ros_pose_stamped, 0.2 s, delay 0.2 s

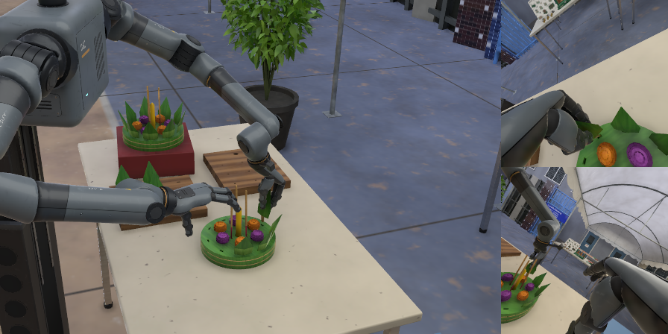R 417 -159 272, 37 35 -86, 76 42 50, 96, tips 17 -13 122, 29 106 123, 6 107 125, -18 107 121. L 549 175 107, -21 -19 -96, -72 -64 28, 3, tips 17 -36 123, 24 -56 124, 6 -55 125, -14 -43 56. Base. Camera 547 -1357 1038, -3 88 -47, 100 5 3
right_pose: {position: {x: 0.4173, y: -0.1592, z: 0.2720}, orientation: {x: 0.475, y: 0.840, z: 0.251, w: 0.080}}
right_gripper: {position: 0.0960}
right_thumb: {thumb_x: 0.0169, thumb_y: -0.0128, thumb_z: 0.1219}
right_index: {index_x: 0.0291, index_y: 0.1060, index_z: 0.1235}
right_middle: {middle_x: 0.0056, middle_y: 0.1071, middle_z: 0.1246}
right_ring: {ring_x: -0.0180, ring_y: 0.1069, ring_z: 0.1211}
left_pose: {position: {x: 0.5487, y: 0.1749, z: 0.1072}, orientation: {x: 0.902, y: -0.407, z: -0.058, w: 0.129}}
left_gripper: {position: 0.0029}
left_thumb: {thumb_x: 0.0168, thumb_y: -0.0361, thumb_z: 0.1231}
left_index: {index_x: 0.0243, index_y: -0.0558, index_z: 0.1243}
left_middle: {middle_x: 0.0056, middle_y: -0.0553, middle_z: 0.1246}
left_ring: {ring_x: -0.0136, ring_y: -0.0429, ring_z: 0.0561}
base: {forward: 0.0000, left: 0.0000, turn_left: 0.000}

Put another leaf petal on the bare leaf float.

right_pose: {position: {x: 0.4174, y: -0.1593, z: 0.2722}, orientation: {x: 0.475, y: 0.840, z: 0.251, w: 0.080}}
right_thumb: {thumb_x: 0.0168, thumb_y: -0.0127, thumb_z: 0.1219}
right_index: {index_x: 0.0291, index_y: 0.1059, index_z: 0.1235}
right_middle: {middle_x: 0.0056, middle_y: 0.1070, middle_z: 0.1246}
right_ring: {ring_x: -0.0180, ring_y: 0.1068, ring_z: 0.1211}
left_pose: {position: {x: 0.5487, y: 0.1753, z: 0.0991}, orientation: {x: 0.901, y: -0.410, z: -0.062, w: 0.128}}
left_gripper: {position: 0.0000}
left_thumb: {thumb_x: 0.0189, thumb_y: -0.0557, thumb_z: 0.1153}
left_index: {index_x: 0.0233, index_y: -0.0449, index_z: 0.1198}
left_middle: {middle_x: 0.0056, middle_y: -0.0453, middle_z: 0.1195}
left_ring: {ring_x: -0.0134, ring_y: -0.0424, ring_z: 0.0562}
base: {forward: 0.0000, left: 0.0001, turn_left: 0.000}
